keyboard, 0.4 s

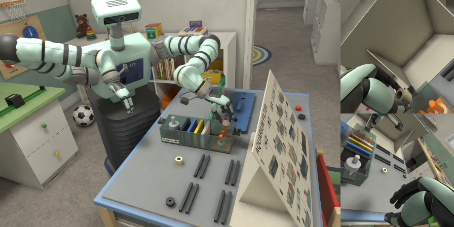R -212 444 775, 0 100 0, 54 0 -84, 17, tips 12 24 105, 20 54 105, 5 55 106. L 140 481 705, 22 97 -8, -90 23 37, 11, tips 13 -22 104, 13 -54 105, 6 -37 53. Base. Camera 1364, -6 52 85, 99 11 0

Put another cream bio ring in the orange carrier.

L> a20 f16 s17 e1 x11
